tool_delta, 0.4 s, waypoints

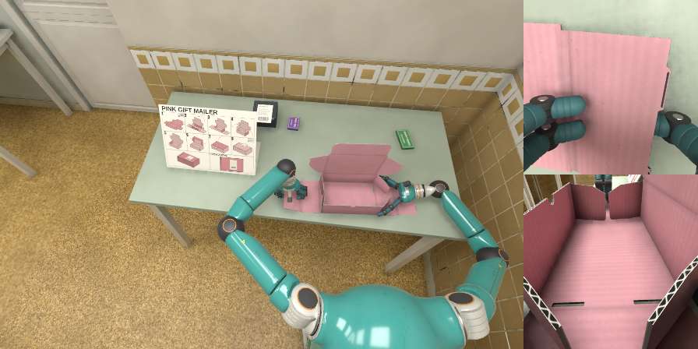R 451 1146 565, -95 31 6, 5 -2 100, 126, tips 0 -86 138, 12 83 141, -12 80 142. L 92 1166 573, 14 99 -1, -99 14 6, 40, tips 0 29 129, 12 -28 131, -12 -28 131. Base. Camera 1174, -3 86 51, 100 3 0

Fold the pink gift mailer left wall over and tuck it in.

R498499501500500500500t500508504i500499501m500486505 L499476453531500500499t500500500i500500500m500500500
